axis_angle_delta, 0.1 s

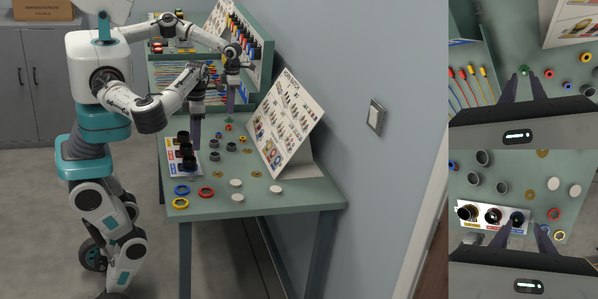R 316 -312 132, 0 0 -100, -14 -99 0, 60. L 578 59 57, 0 0 -100, -14 -99 0, 32. Base. Camera -80 -1683 937, 30 81 -50, 95 -32 5

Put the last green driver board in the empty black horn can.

left position: -0.2 -0.2 -1.2
